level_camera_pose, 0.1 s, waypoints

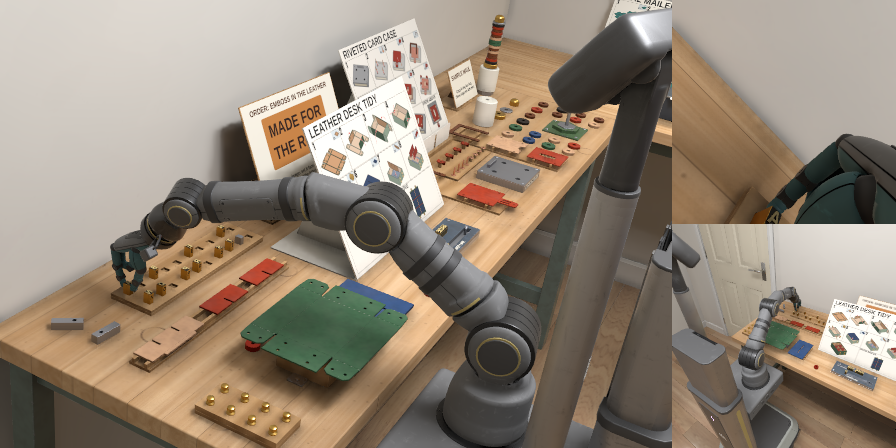R -254 856 1361, -1 100 1, -85 -1 52, 3, tips 13 27 104, 13 48 106, 6 36 59. Base. Camera 887, 6 46 89, 99 -12 0
R436714590499600501415499552003t500500500i500500500m500500500 B500500500

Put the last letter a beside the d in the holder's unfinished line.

R437708590499600501415499552000t501511497i502488496m500500499 B500501500
